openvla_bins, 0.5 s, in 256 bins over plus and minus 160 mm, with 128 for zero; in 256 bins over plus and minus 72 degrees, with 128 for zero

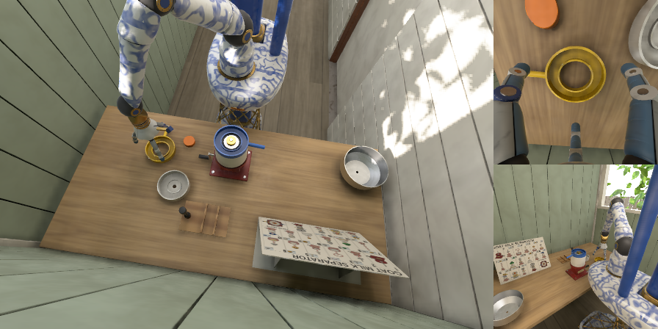R -384 -93 946, -6 38 92, -54 76 -35, 142, tips 0 -82 147, 71 41 147, -70 41 146. Base. Camera 942, 6 -39 -92

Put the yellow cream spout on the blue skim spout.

127 136 146 128 128 128 255 128 128 128 128 128 128 128 128 128 128 128 128
